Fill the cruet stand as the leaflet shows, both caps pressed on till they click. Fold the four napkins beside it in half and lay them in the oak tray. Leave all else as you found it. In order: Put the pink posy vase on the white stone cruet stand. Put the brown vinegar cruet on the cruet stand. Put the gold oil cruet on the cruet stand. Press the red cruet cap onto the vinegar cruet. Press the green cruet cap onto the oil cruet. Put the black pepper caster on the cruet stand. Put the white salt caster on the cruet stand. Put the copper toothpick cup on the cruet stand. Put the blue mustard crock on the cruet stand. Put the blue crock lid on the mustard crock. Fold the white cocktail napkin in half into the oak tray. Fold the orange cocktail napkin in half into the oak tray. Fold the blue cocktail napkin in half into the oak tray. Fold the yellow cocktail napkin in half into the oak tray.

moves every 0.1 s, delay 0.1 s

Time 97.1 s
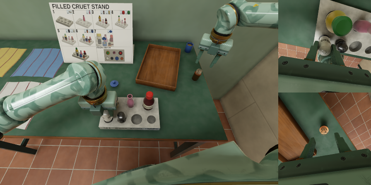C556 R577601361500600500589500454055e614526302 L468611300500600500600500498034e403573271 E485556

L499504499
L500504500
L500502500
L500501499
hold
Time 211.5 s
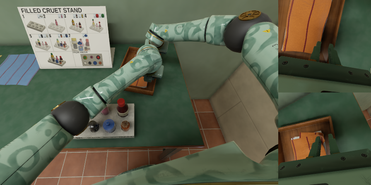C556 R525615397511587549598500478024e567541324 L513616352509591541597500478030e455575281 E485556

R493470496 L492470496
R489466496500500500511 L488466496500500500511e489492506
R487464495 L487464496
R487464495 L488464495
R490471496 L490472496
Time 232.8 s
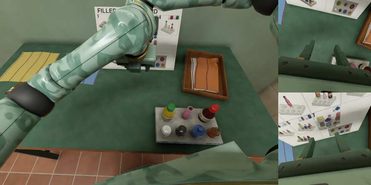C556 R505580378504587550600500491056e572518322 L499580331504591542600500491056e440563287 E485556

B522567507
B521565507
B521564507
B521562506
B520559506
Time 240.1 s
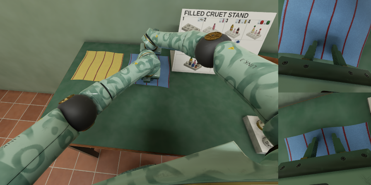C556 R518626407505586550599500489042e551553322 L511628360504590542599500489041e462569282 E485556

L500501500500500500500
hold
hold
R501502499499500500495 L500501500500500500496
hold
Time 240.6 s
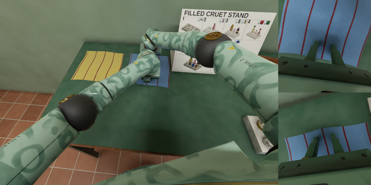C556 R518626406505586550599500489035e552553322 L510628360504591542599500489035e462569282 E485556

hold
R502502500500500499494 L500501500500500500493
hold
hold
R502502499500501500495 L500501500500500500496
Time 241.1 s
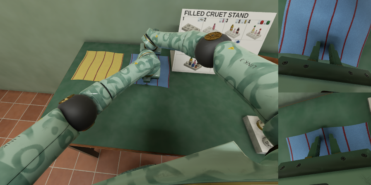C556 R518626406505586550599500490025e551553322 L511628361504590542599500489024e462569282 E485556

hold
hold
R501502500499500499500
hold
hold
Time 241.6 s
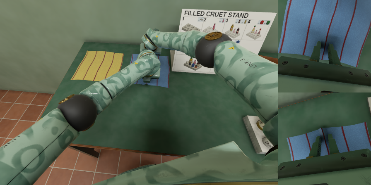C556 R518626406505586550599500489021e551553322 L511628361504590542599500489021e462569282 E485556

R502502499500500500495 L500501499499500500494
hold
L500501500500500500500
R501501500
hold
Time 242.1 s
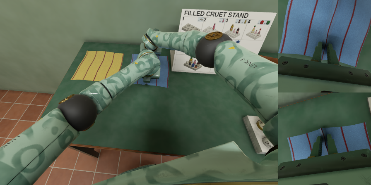C556 R518626406505586550599501489016e552553322 L511628360505591542599500489015e462569282 E485556

hold
R501501500500500499495 L499501500500500500496
hold
hold
hold
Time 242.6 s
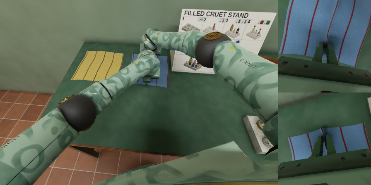C556 R518626406505586550599500490011e551553322 L511628360505590542599500489012e462570282 E485556

R501502500500500500494 L500501500500500500494
R501502499500500500494 L500501500500500500494
L500501500500500500495
hold
hold
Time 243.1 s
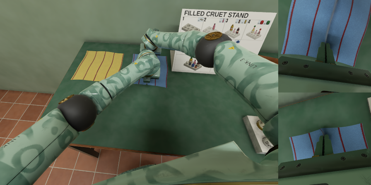C556 R518626406505586550599500490002e552553322 L511628360505590542599500489002e462570282 E485556

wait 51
R501499500 L500499500
R501496499 L500496500
R501491499 L500491500
R500487499 L500487499
R500486500 L500487500
R500486499 L500487500
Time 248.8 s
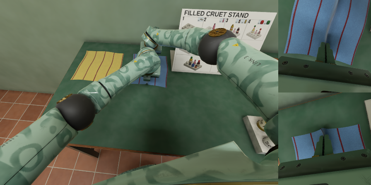C556 R518623406505586550599500490002e553551323 L511624360505590542599500489002e460569283 E485556

R500484499 L500484499
R500481499 L500482499
R500479498 L500479499e496492505
R499477498 L499477498
R500476498 L499477498
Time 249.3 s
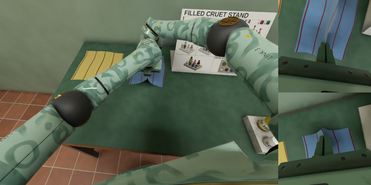C556 R518614406505586550599500490002e557544324 L511615360505590542599500489002e458567284 E485556

R500477497 L499477498
R499477497 L500477498
R500476498 L500477498
R500476498 L500476498
R499478498 L499477498
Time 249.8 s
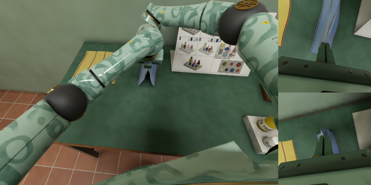C556 R518600404505586550599500490002e561536324 L510602359505590542599500489002e456564286 E485556

R499481499 L500482498
R499487498 L500487499
R500493499 L500493499
hold
hold
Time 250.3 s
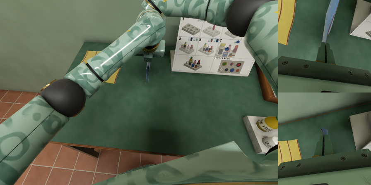C556 R518592404505587550599500490002e562531324 L510594359505590542599500489002e456561287 E485556

hold
hold
hold
hold
hold
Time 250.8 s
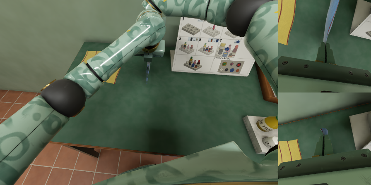C556 R518592404505587550599500490002e562531324 L510594359505590542599500489002e456561287 E485556

hold
hold
hold
R497494496500501500500 L496494497
R494487492500502500500 L492487493500501500500
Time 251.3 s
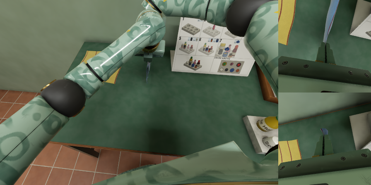C556 R517592404505587550599500489002e562530324 L510594359505590542599500489002e455561287 E485556

R490480488500502500500 L487480488499502500500
R487475485500503500500 L483475485499503500500e479499503
R486472483500504500500 L481472484500503500500
R486473483500504500500 L480472484500503501500
R486473484500503500500 L481473485499503501500
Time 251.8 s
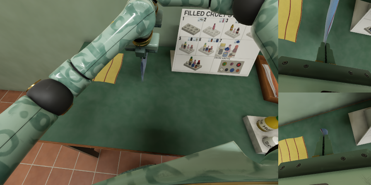C556 R512581397507587550599500484002e561523323 L503583352507590542599499485002e447562288 E485556

R486472484500503500500 L482473485499503500500
R487472483500503500500e493484497 L481472484500503500500
R486472483500503499500e492485496 L481471484500504500500
R486472484500503499500 L481471484499504501500
R486473484500504500500 L482473484499503501500e473474503
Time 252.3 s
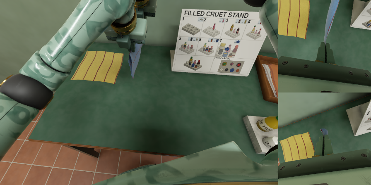C556 R504566388511586549598500479002e558513321 L492567344510590542598500478002e435557289 E485556

R489479487 L486479487499502500500e475474501
R493486491500502500500 L490485491499502500500e482481500
R497493495 L495492496
L499497499
hold
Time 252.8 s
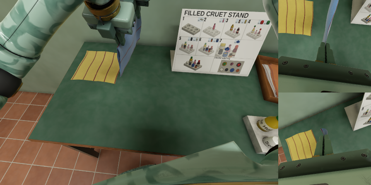C556 R499556382513586549597500474002e554507319 L486557338511591541597500474002e424546290 E485556

R500499500
hold
hold
B499498500
B498495500
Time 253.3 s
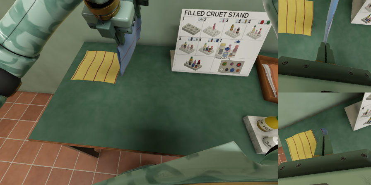C556 R499556382513586549597500474002e554507319 L486557338511591541597500474002e425546290 E485556

B497492499
B496488499
B495483499
B493479499
B491476498
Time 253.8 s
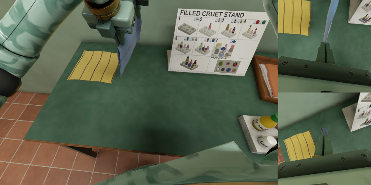C556 R499556382513586549597500474002e554507319 L486557338511591541597500474002e425546290 E485556

B490473498
B490470498
B489466498
B487463498
B486460497
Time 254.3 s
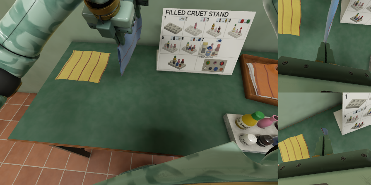C556 R499556382513586549597500474002e556507319 L486557338511591541597500474002e427546290 E485556

B485458497
B485456497
B484454497
B483453497
B483451497
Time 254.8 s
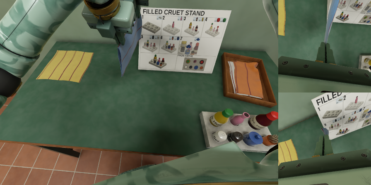C556 R499556382513586549597500474002e554507319 L486557338511591541597500474002e425546290 E485556

B483450497
B482448497
B481447496
B481447496
B482448496
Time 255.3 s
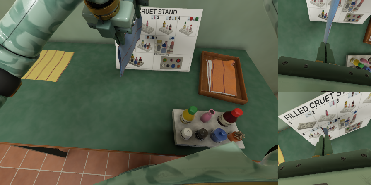C556 R499556382513586549597500474002e554507319 L486557338511591541597500474002e425546290 E485556

B482448497
B482449497
B482449497
B483451497
B483451497
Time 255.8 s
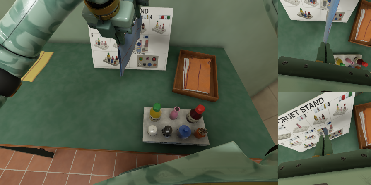C556 R499556382513586549597500474002e557507319 L486557338511591541597500475002e427546290 E485556

B484454497
B485455497
B486458497
B486460497
B487463497
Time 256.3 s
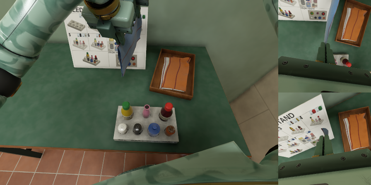C556 R499556382513586549597500474002e554507319 L486557338511591541597500475002e424546290 E485556

B488466498
R500499499 B489470498
B490473498
B492476498
B493479499
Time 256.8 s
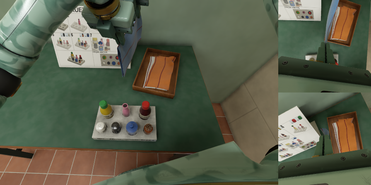C556 R499556382513586549597500474002e554507319 L486557338511591541597500475002e424546290 E485556

B494483499
B495487499
B497491499
B498495500
hold
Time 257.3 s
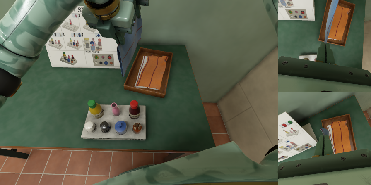C556 R499556382513586549597500474002e554507319 L486557338510591541597500475002e424546290 E485556

hold
hold
hold
hold
hold
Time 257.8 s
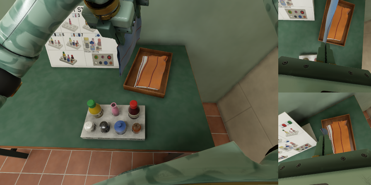C556 R499556382513586549597500474002e554507319 L486557338511591541597500474002e424546290 E485556

hold
hold
hold
hold
hold
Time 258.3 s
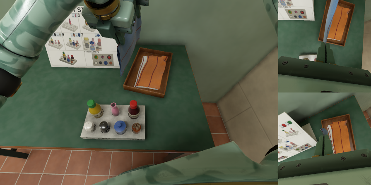C556 R499556382513586549597500474002e554507319 L486557338511591541597500475002e424546290 E485556

hold
hold
hold
hold
hold
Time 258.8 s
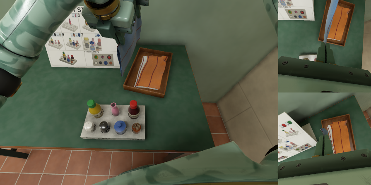C556 R499556382513586549597500474002e554507319 L486557338511591541597500475002e424546290 E485556

hold
R502503504 L502503504
R504508511 L504508511
R507514518 L507513518
R509518523 L509517523
R510518525 L510519526501501500500
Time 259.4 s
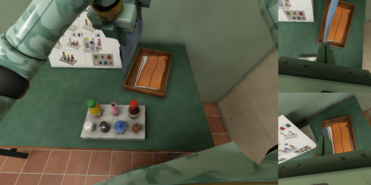C556 R501561388513587548597500474002e553512321 L488562344511591540597500474002e431551290 E485556

R510519526 L510519526
R509520524 L509519524
R508521521500501500500 L508520521
R506523514 L505523514
R502526506 L502526507
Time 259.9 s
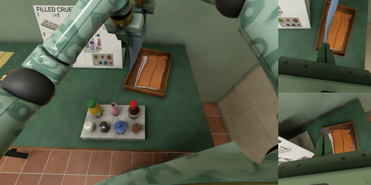C556 R506571401513587548596500473002e548520322 L492572357511591540596500474002e440555290 E485556

R500527501 L501528502
R500526499 L501527499
R500521499 L500521499
R501515499 L500514499
R500507499 L500508499
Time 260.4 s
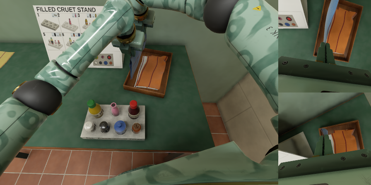C556 R507586403514587548596500473002e547529323 L493587359511591541596500474002e440563287 E485556

R500502499
hold
hold
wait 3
R500500499 L500500499
R500503499 L500503499
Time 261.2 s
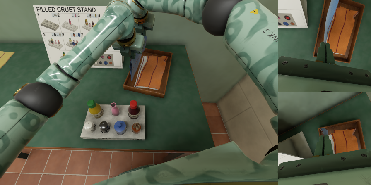C556 R507588403514587548596500473002e547530323 L493589359511591541596500474002e440564287 E485556

R500508500 L500508499
R501514500 L500514499
R501518499 L501518499
R504517498 L504516499
R507513497 L508513498
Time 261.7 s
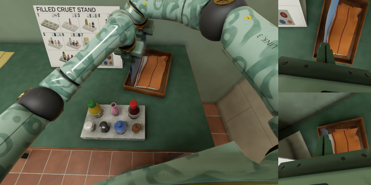C556 R508595402514587548596500473002e547534323 L493596359511591541597500474002e440567286 E485556

R510510496 L510511496
R510510496 L510510496
R511510497 L511510496
R512510497 L512510496
R512510496 L512511496
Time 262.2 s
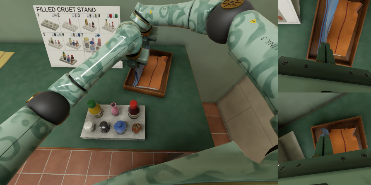C556 R513601401514587548596500473002e553535324 L499602357511591541597500474002e443569285 E485556

R511510496 L512511496
R512511496 L512510496
R512511496 L513510496
R513511496 L512511496
R512511496500499500500 L512511496
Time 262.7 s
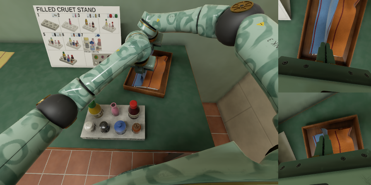C556 R520608399514586548596500473002e561538324 L506609355511591541597500474002e449572283 E485556

R512510496 L512510496
R512510496 L512510496
R512510496 L512510496
R512510496 L512510496
R511510496 L511510496
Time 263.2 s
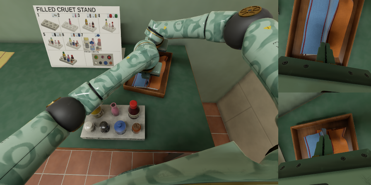C556 R526614397514586548596500474002e566539324 L512615354511591541597500474002e453573282 E485556

R509509496 L510508496
R509508497 L509508497
R509508497 L509508497
R509508497 L508508497
R509508497 L509507497
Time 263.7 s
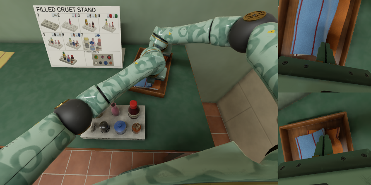C556 R531619396514586548596500474002e570542323 L517620352511591541597500474002e458573281 E485556

R507506498 L507506497
R505503498 L505504498
hold
R501500499 L501500499
hold
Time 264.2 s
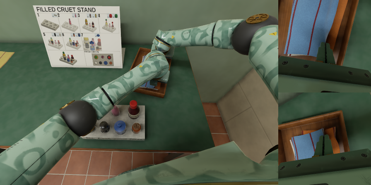C556 R534621395514586548596500474002e573543323 L520623351511591541597500474002e461573280 E485556

hold
R500499500500500501520 L500499500500501500520
hold
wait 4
R501499499 L501499499
R502499499 L502499498
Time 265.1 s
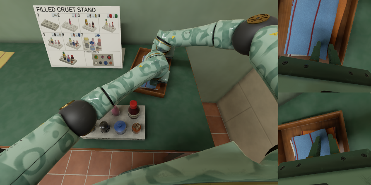C556 R534621395513587548596500474022e573543323 L520623351511591541596500473022e461573280 E485556

R504498498 L504498498
R505496498 L505496498
R505494498 L505494498
R505493498 L505493498
R505492499 L505492498
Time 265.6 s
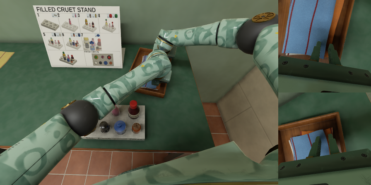C556 R536620394513587548596500474022e576542322 L522621351511591541596500473022e462573280 E485556

R505491499 L505491498
R505488498 L505489498e501492504
R505486498500500499507 L505487498500499500507e498489506
R503483497 L503483498e497491505
R500480497500500500510 L500480497500500500510
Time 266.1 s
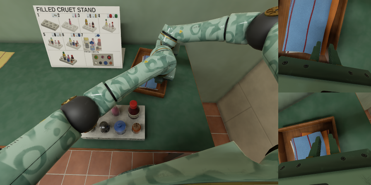C556 R539614393513587548597500474029e580537322 L525615350511591541597500474029e463568282 E485556

R495474495 L494474495
R490468494500500500508 L490468493500500500508
R488465494 L488466493
R488467493 L488467493
R491473494 L490473495
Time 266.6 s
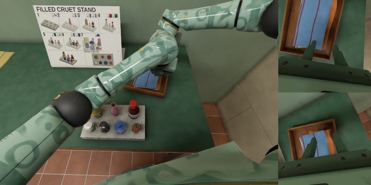C556 R536600391513587548597500474047e581529321 L522601347511591541596500474047e458567284 E485556

R494481496e500493499 L493481496
R497490498 L497491498
R499498499500501500500 L499497499
hold
R500499500
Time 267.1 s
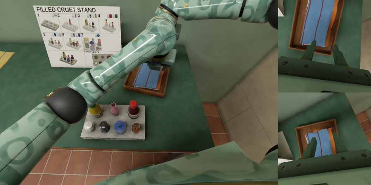C556 R533591389513587548596500474047e581525321 L519592345511591541596500474047e456566285 E485556

R499498499 L499499499
R494496497500498500500 L496496496500499500500
R486492494500496500500 L491492492500497500500
R476487490500495500500 L484486487500494500500
R469484486500494500500 L480482484500493500500e483500503
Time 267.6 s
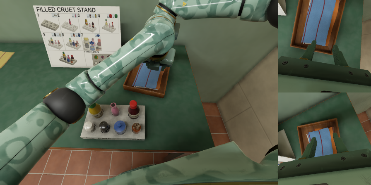C556 R529589387511587549597500477047e578523321 L516590343510591541597500477047e452567285 E485556

R466482485500492500500 L478481483500493500500e478494505
R468482486500492500500 L478481483500493500500e475486508
R475486489500494500500 L483485486499494500500e479484507
R483491492500496500500 L488491490499495500500
R491495496 L494495495
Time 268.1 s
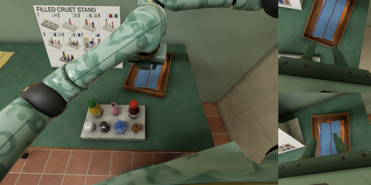C556 R514581381506587550599500489047e573519322 L506581335505590542599500488047e443563288 E485556

hold
L500499499
hold
hold
B501502500
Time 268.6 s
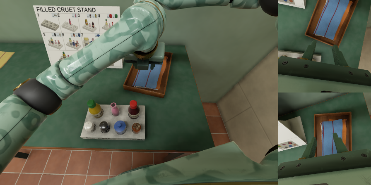C556 R511580380505587550600500490047e571518322 L504580334504591542600500490047e441561288 E485556

B502507500
B504511501
B506516501
B508521501
B509525501
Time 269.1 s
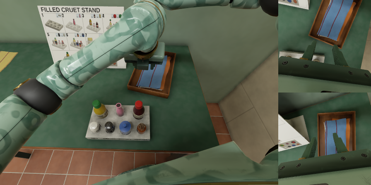C556 R511580380505587550600500490047e572518322 L504580334504591542600500490047e442561288 E485556

B510529502
B512533502
B514537502
B515541502
B516545502
